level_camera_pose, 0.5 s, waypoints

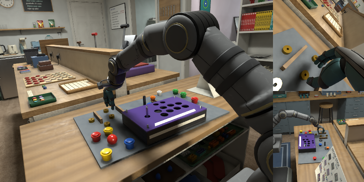R -132 290 697, 0 100 -1, -50 1 87, 34, tips 13 16 105, 20 63 106, 6 63 105. Base. Camera 358, -2 31 95, 100 6 0
R467572424500600499450501587034t500500500i500500500m500500500 B500500500

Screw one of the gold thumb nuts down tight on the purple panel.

R467577424500600500449500586034t500501500m500501500
